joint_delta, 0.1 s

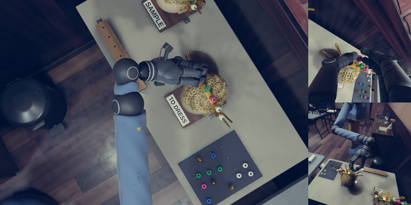R joints 26 55 -18 87 11 -95 113, 792 -888 313, 11 -83 -55, -61 -50 62, 8, tips 0 -16 176, 15 11 176, -15 18 178. Torso joints 786. Base. Camera 574 -757 1520, 9 1 -100, -2 -100 -1

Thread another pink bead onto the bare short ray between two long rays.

R498500500500501501500492t500506498i500499500m500491497 B500500500
